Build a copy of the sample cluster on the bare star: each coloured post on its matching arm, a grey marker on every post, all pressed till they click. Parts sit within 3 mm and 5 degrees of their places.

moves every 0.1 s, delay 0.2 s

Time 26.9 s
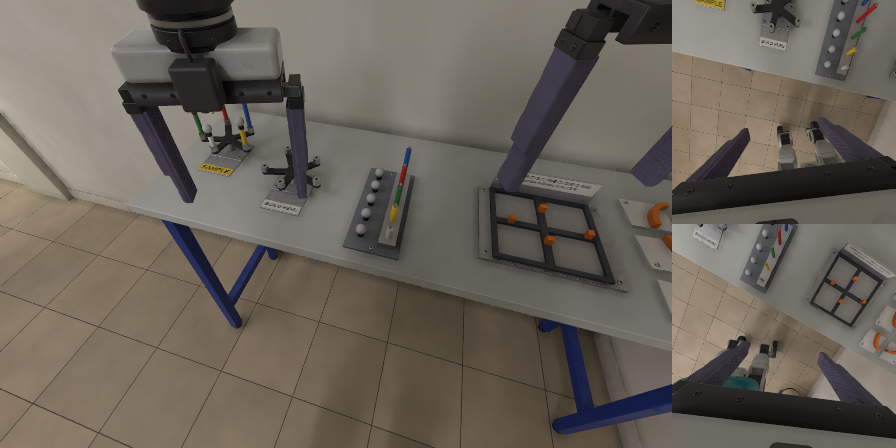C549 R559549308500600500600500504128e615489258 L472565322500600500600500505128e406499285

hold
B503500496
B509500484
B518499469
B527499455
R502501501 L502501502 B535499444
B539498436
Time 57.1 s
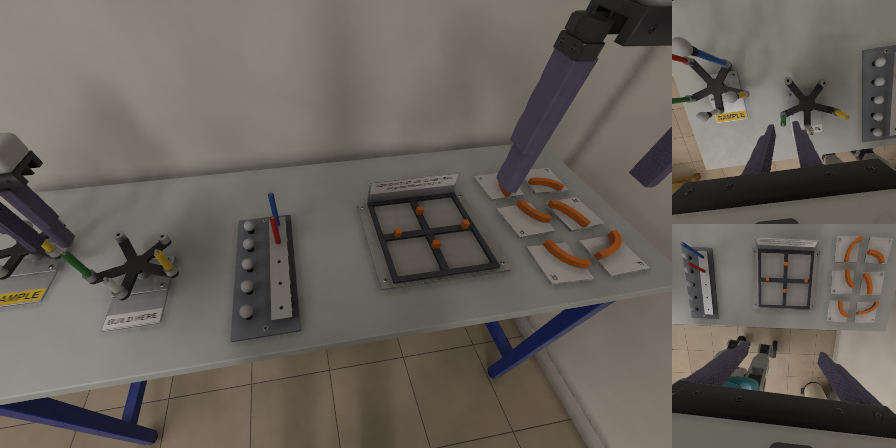C549 R559549308500600500600500504128e615489258 L393590325500600500599500515032e369521256

L546503515e517491527
L546504514e519493528
L546505515e521494528
L546506515e524496529
L546507515e525497527
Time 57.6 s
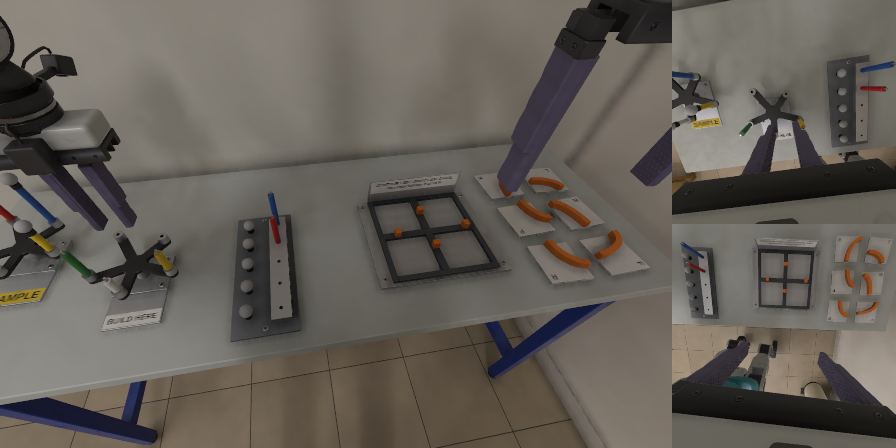C549 R559549308500600500600500504128e615489258 L418590333499600499599501515032e380517272

L545508515e527497526
L546508515
L546508514
L545509515
L545510515
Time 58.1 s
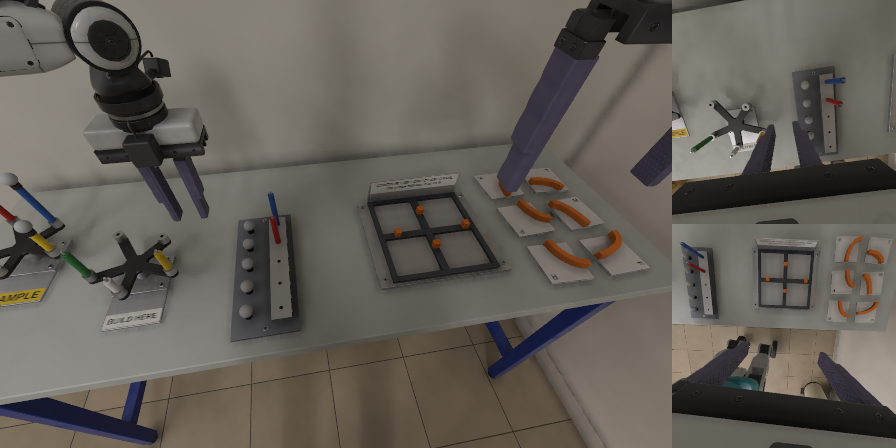C549 R559549308500600500600500504128e615489258 L444594341499600499599501515032e397516287

L542511513e534503518
L535511511e530503514
L525509509e521507510
L516508505e513506506
L508506503
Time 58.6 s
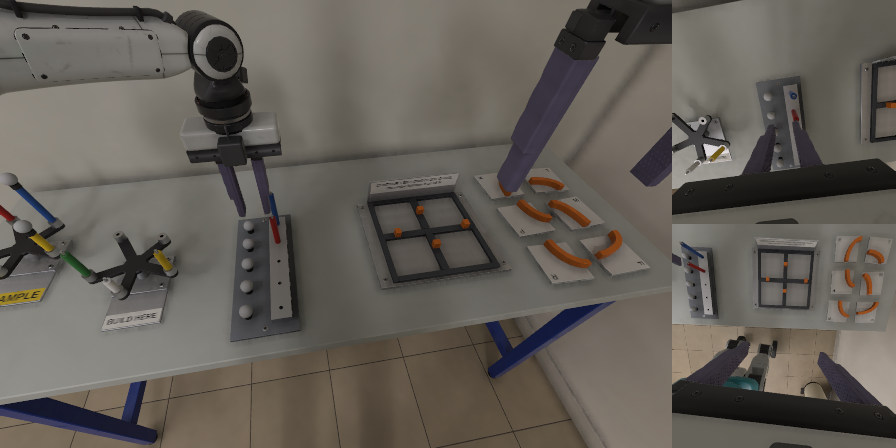C549 R559549308500600500600500504128e614489258 L466600348500600499599501515032e415519297

L503502501
hold
hold
hold
L499509501
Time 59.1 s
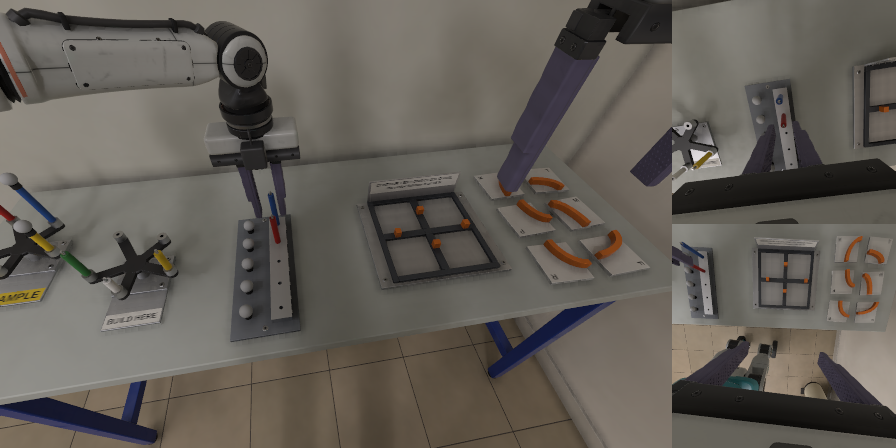C549 R559549308500600500600500504128e615489258 L470602349500600500599500515032e417520298

L499520501
L500531500
L500536500
L500535500
L500528500e503512502
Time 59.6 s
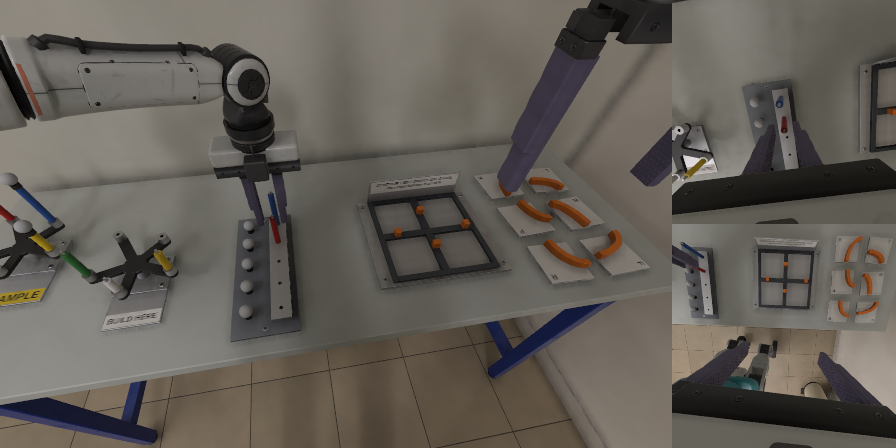C549 R559549308500600500600500504128e615489258 L470612349500600499599500515032e417527299

L500518500
L501509500
L500504500
hold
hold
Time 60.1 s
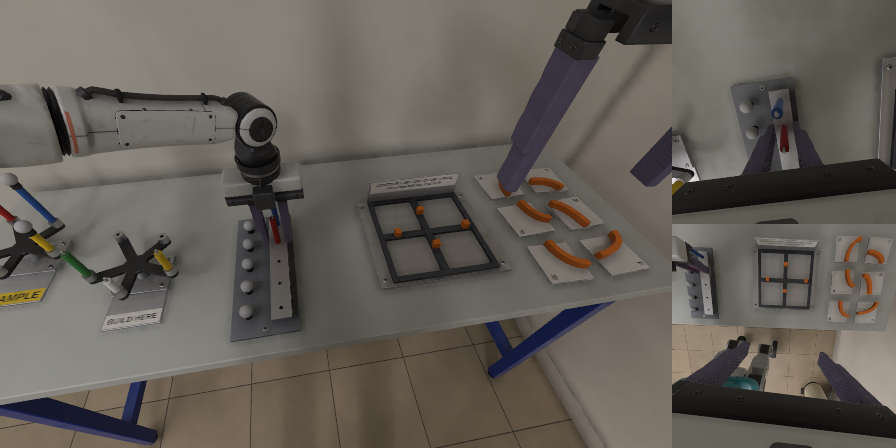C549 R559549308500600500600500504128e615489258 L470623349500600500599500515032e418531300

L500500500501500500468
hold
hold
hold
hold
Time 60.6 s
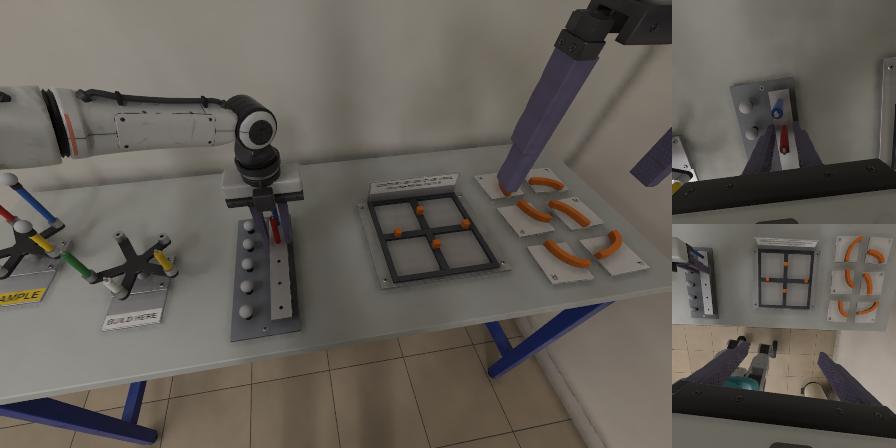C549 R559549308500600500600500504128e615489258 L470623349500600501599500515032e418531300

hold
hold
hold
L500499500
L500495500
L499490500
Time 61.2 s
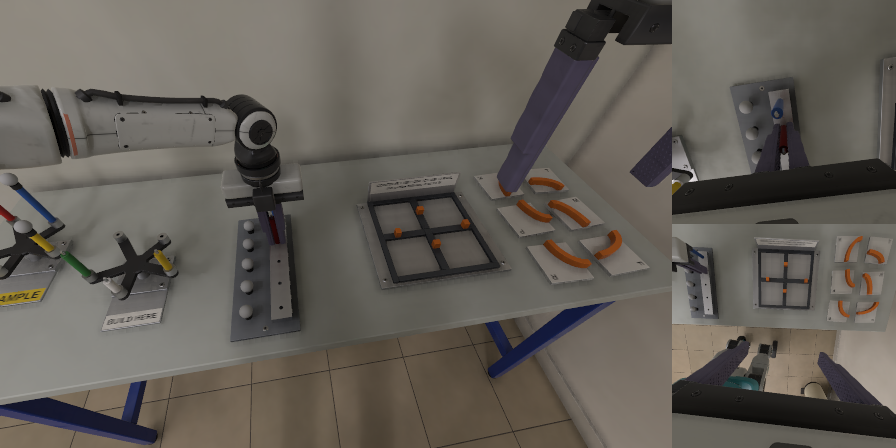C549 R559549308500600500600500504128e615489258 L470623349500600501599500515011e418531300

L495483500
L488477499
L474478499
L461483498e471490487
L453488498e469492485
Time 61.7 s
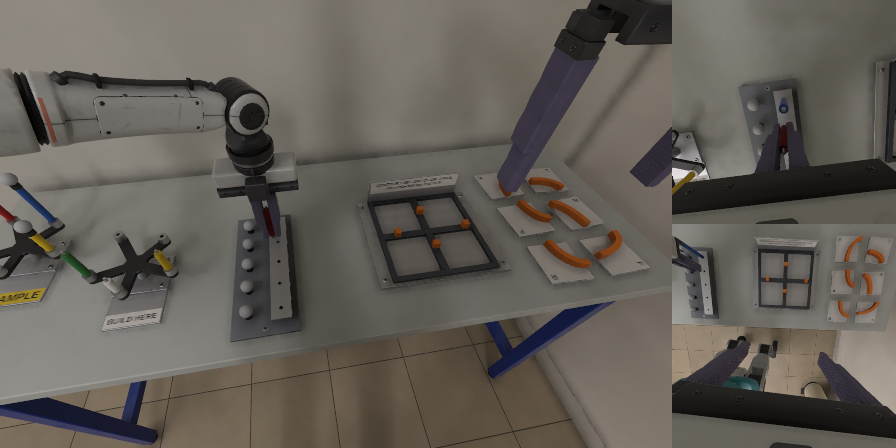C549 R559549308500600500600500504128e615489258 L466615349500600501599500515011e412526297

L452491498e470493483
L452493498e472496483
L452495498e474499483
L451496498e475501482
L451497498e478501483
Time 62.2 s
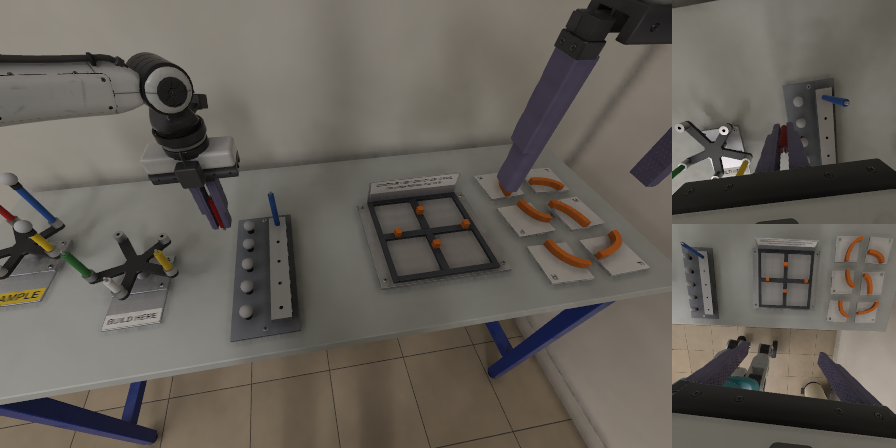C549 R559549308500600500600500504128e615489258 L440609348500600501599500515011e395523288

L451497498e480501483
L452497498e482502484
L452498498e484503485
L452499498e486504486
L458500498e489503488
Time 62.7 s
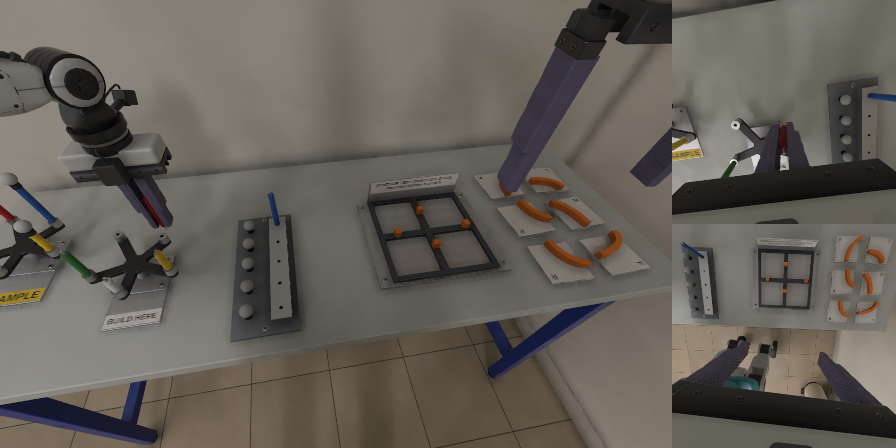C549 R559549308500600500600500504128e615489258 L412607347500600501599500515011e383525278

L466501498e493502493
L476501499
L485501500
L493500500
L498500500
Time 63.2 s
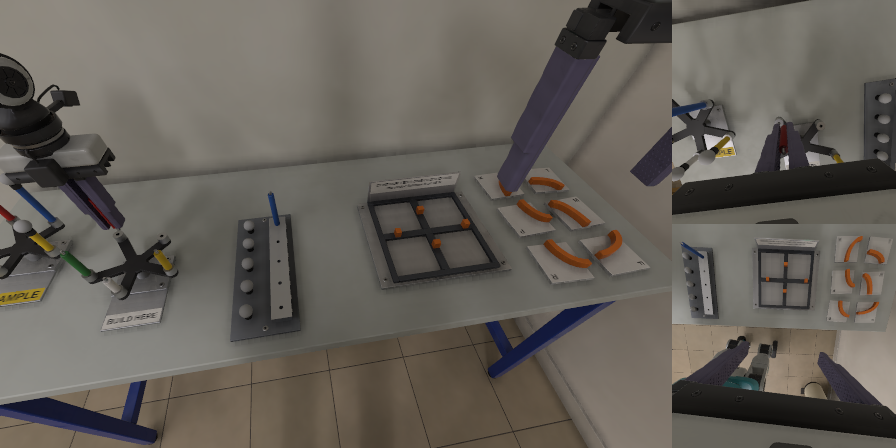C549 R559549308500600500600500504128e615489258 L393607347500600500599500515011e379526274

hold
hold
L500505500
L501510500
L501510500
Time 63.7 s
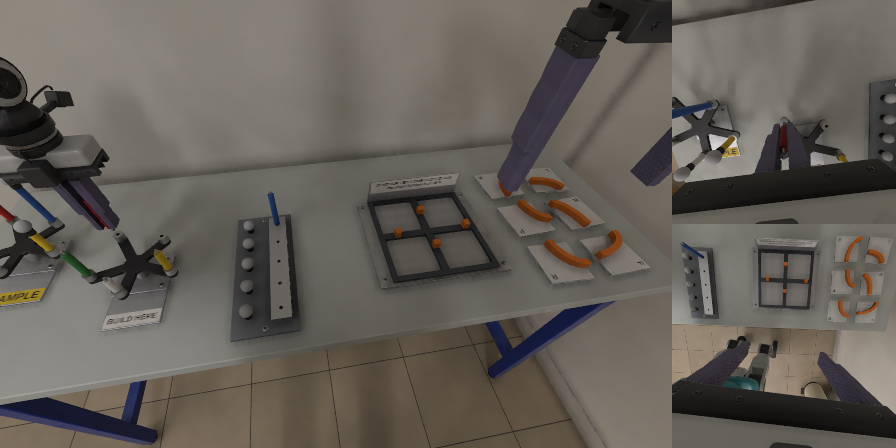C549 R559549308500600500600500504128e615489258 L392608347500600500599500515011e379526274

L500507500
L500503500
L500501500
hold
hold
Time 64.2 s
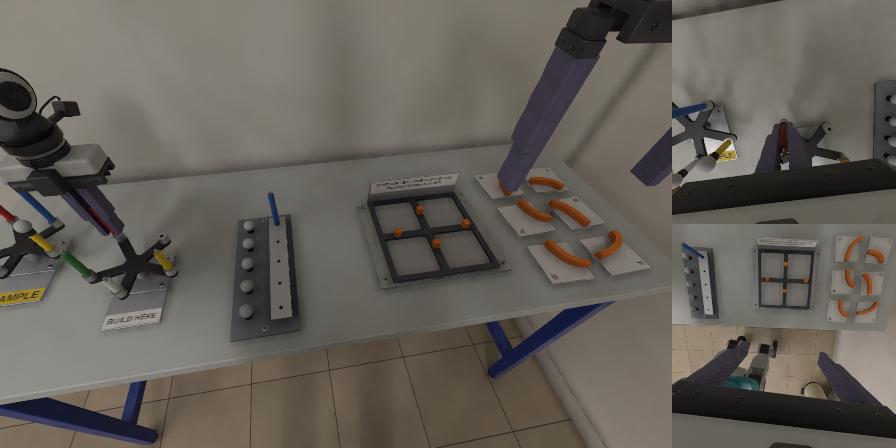C549 R559549308500600500600500504128e615489258 L392612347500600500599500515011e379528274

L500504500
L500507500
L500510500
L500511500
L500512499
L500512499
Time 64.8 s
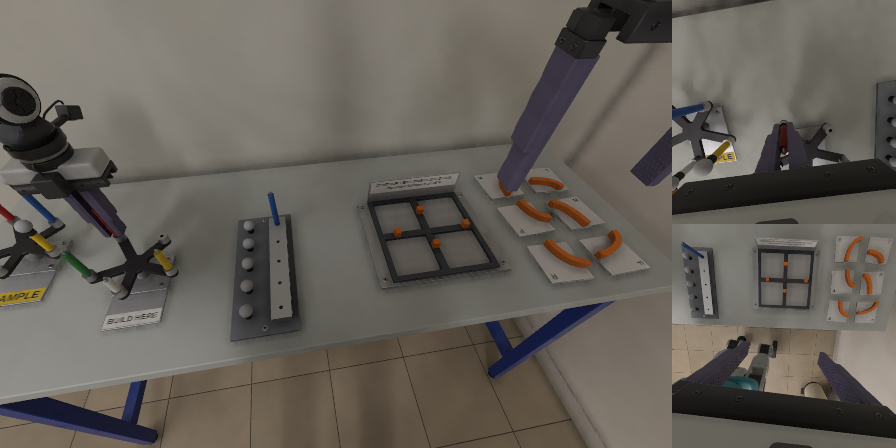C549 R559549308500600500600500504128e614489259 L392613347500600501599500515011e379529275

hold
hold
L500505499
L500499499
L500498499
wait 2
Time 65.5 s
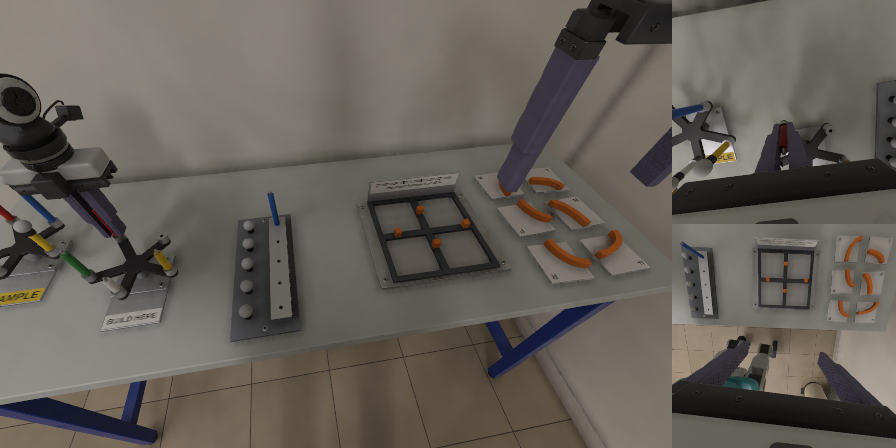C549 R559549308500600500600500504128e615489258 L392613346500600500599500515011e379528274

L500497500
hold
L500497499500500500521
hold
hold
hold
